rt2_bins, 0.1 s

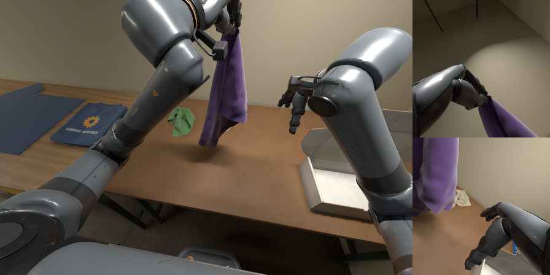R 504 -180 334, 0 0 -100, 100 0 0, 96, tips 17 -13 122, 29 106 123, 6 107 125, -18 107 121. L 560 14 538, 74 -35 -58, -53 24 -82, 0, tips 18 -37 125, 24 -52 125, 6 -51 126, -13 -47 121. Base. Head 9 49. Camera 127 12 625, 65 10 -75, 15 -99 0

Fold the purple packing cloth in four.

0 128 128 128 128 128 128 0 128 128 128 128 128 128 128 128 128 128 128 128 128 128 128 128 128 128 254 128 128 128 128 128 128 128 128 128 128 128 128 128 128 128 128 128
